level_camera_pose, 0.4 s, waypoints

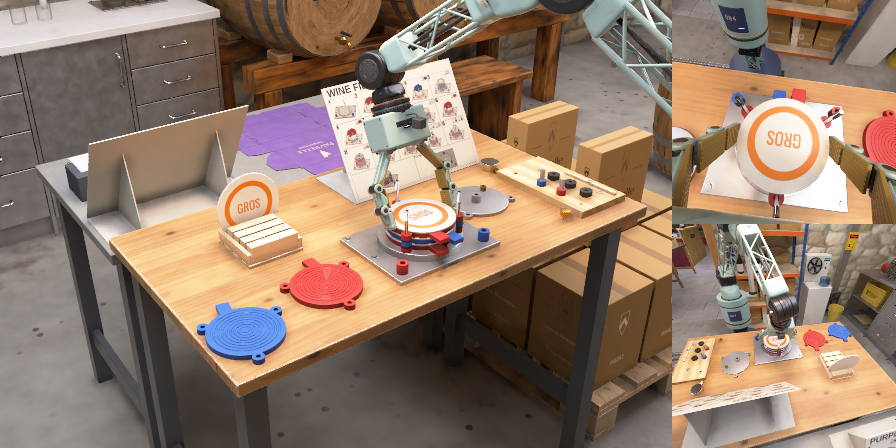R 173 842 1556, 26 90 -36, -83 1 -56, 158. Camera 899, -1 48 88, 100 2 0
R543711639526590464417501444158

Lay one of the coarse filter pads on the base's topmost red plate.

R543711639525590464417500444176
